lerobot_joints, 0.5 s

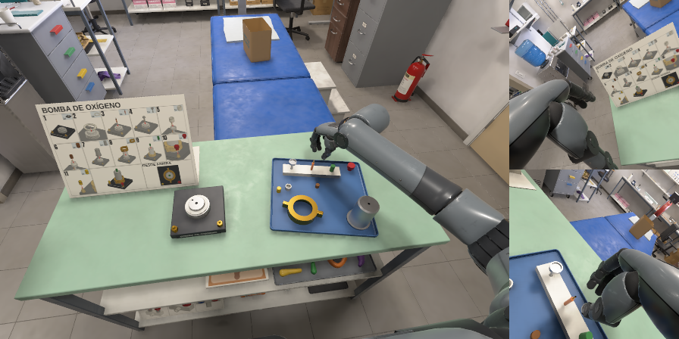R joints 24 51 -29 92 49 -54 11, 640 -299 108, 0 1 -100, 95 31 0, 22, tips 16 27 124, 25 66 125, 6 66 125, -13 40 67. L joints -23 71 63 142 82 -104 44, 358 422 456, -1 0 -100, -95 -30 1, 96, tips 17 13 122, 29 -106 123, 6 -107 125, -18 -107 121. Torso joints 768. Base. Head -8 50. Camera 126 -10 678, 63 -9 -77, -14 -99 0
{"right_j1.pos": 24.0, "right_j2.pos": 50.8, "right_j3.pos": -29.3, "right_j4.pos": 92.5, "right_j5.pos": 49.5, "right_j6.pos": -53.6, "right_j7.pos": 11.0, "right_grip.pos": 23, "right_thumb_x.pos": 16.5, "right_thumb_y.pos": 27.3, "right_thumb_z.pos": 123.8, "right_index_x.pos": 25.2, "right_index_y.pos": 66.0, "right_index_z.pos": 124.6, "right_middle_x.pos": 5.6, "right_middle_y.pos": 65.7, "right_middle_z.pos": 124.7, "right_ring_x.pos": -13.1, "right_ring_y.pos": 40.3, "right_ring_z.pos": 66.5, "left_j1.pos": -22.8, "left_j2.pos": 70.8, "left_j3.pos": 63.1, "left_j4.pos": 142.0, "left_j5.pos": 82.1, "left_j6.pos": -103.5, "left_j7.pos": 43.5, "left_grip.pos": 100, "left_thumb_x.pos": 16.9, "left_thumb_y.pos": 12.7, "left_thumb_z.pos": 121.9, "left_index_x.pos": 29.1, "left_index_y.pos": -106.0, "left_index_z.pos": 123.5, "left_middle_x.pos": 5.6, "left_middle_y.pos": -106.9, "left_middle_z.pos": 124.6, "left_ring_x.pos": -18.0, "left_ring_y.pos": -107.0, "left_ring_z.pos": 121.0, "t1.pos": 768.3, "forward.pos": 0.0, "left.pos": 0.0, "turn_left.pos": 0.0, "pan.pos": -7.9, "tilt.pos": 50.3}

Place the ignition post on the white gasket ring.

{"right_j1.pos": 23.0, "right_j2.pos": 47.9, "right_j3.pos": -31.3, "right_j4.pos": 90.3, "right_j5.pos": 46.0, "right_j6.pos": -50.9, "right_j7.pos": 11.7, "right_grip.pos": 23, "right_thumb_x.pos": 16.5, "right_thumb_y.pos": 27.1, "right_thumb_z.pos": 123.5, "right_index_x.pos": 25.0, "right_index_y.pos": 65.7, "right_index_z.pos": 124.8, "right_middle_x.pos": 5.6, "right_middle_y.pos": 65.9, "right_middle_z.pos": 124.8, "right_ring_x.pos": -13.1, "right_ring_y.pos": 40.3, "right_ring_z.pos": 66.6, "left_j1.pos": -22.8, "left_j2.pos": 70.8, "left_j3.pos": 63.1, "left_j4.pos": 142.0, "left_j5.pos": 82.1, "left_j6.pos": -103.5, "left_j7.pos": 43.6, "left_grip.pos": 100, "left_thumb_x.pos": 16.8, "left_thumb_y.pos": 12.6, "left_thumb_z.pos": 122.0, "left_index_x.pos": 29.1, "left_index_y.pos": -106.0, "left_index_z.pos": 123.5, "left_middle_x.pos": 5.6, "left_middle_y.pos": -106.9, "left_middle_z.pos": 124.6, "left_ring_x.pos": -18.0, "left_ring_y.pos": -107.0, "left_ring_z.pos": 121.0, "t1.pos": 768.3, "forward.pos": 0.0, "left.pos": 0.0, "turn_left.pos": 0.0, "pan.pos": -7.8, "tilt.pos": 50.3}
